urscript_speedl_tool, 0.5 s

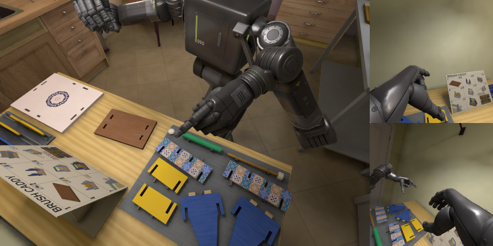R -210 247 507, 44 77 -47, 4 -53 -84, 46, tips 15 17 124, 21 77 125, 4 78 126, -12 78 122, -28 80 109. L 5 318 229, -74 68 -1, 34 38 86, 72, tips 15 12 123, 15 -106 124, 6 -43 75, -10 -40 66, -21 -39 59. Base. Camera 720, -1 82 57, 100 1 0

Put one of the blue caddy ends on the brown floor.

speedl(in_tool([0.019, 0.029, 0.057, 0.31, 0.03, -0.62]), a=5) # right
rq_move(133) # right
set_thumb([0.000, 0.000, 0.000]) # right
set_index([0.000, 0.000, 0.000]) # right
set_middle([0.000, 0.000, 0.000]) # right
set_ring([0.000, 0.000, 0.000]) # right
set_little([0.000, 0.000, 0.000]) # right
speedl(in_tool([-0.220, 0.046, 0.040, -0.32, -0.43, 0.11]), a=5) # left
rq_move(66) # left
set_thumb([0.000, 0.000, 0.000]) # left
set_index([0.000, 0.000, 0.000]) # left
set_middle([0.000, 0.000, 0.000]) # left
set_ring([0.000, 0.000, 0.000]) # left
set_little([0.000, 0.000, 0.000]) # left
set_base([0.000, 0.000, 0.000])
